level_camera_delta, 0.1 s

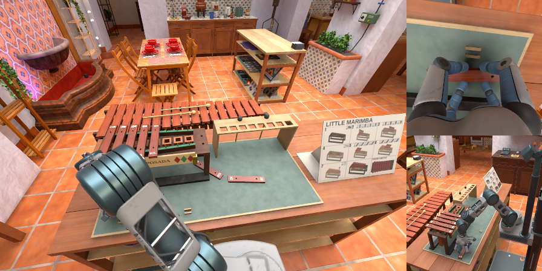R -336 695 310, 0 100 0, -86 0 51, 45, tips 0 -30 156, 29 0 157, 0 34 157, -33 0 157. Base. Head -8 43. Camera 724, 0 68 73, 100 0 0

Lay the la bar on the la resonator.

R500494500500500500485t500518492i473500487m500471487r529500486 B500500500
